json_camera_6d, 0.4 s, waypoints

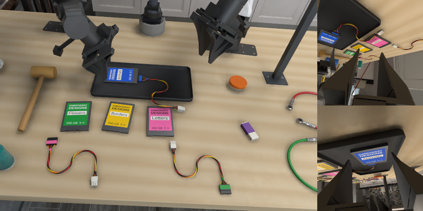R -163 -114 771, 54 56 62, 1 -75 66, 75. L 131 -135 684, -53 76 38, 50 64 -59, 39. Camera 545, 6 -66 -75
{"right": {"position": [-0.163, -0.114, 0.771], "rotation": [-0.839, 0.354, 0.413, 0.010, -0.749, 0.663], "gripper": 0.075}, "left": {"position": [0.131, -0.135, 0.684], "rotation": [0.689, 0.124, 0.714, 0.496, 0.637, -0.590], "gripper": 0.039}}

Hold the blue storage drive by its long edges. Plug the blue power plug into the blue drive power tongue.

{"right": {"position": [-0.193, -0.154, 0.723], "rotation": [-0.827, 0.223, 0.516, 0.235, -0.696, 0.678], "gripper": 0.075}, "left": {"position": [0.131, -0.135, 0.684], "rotation": [0.689, 0.124, 0.714, 0.496, 0.637, -0.590], "gripper": 0.039}}
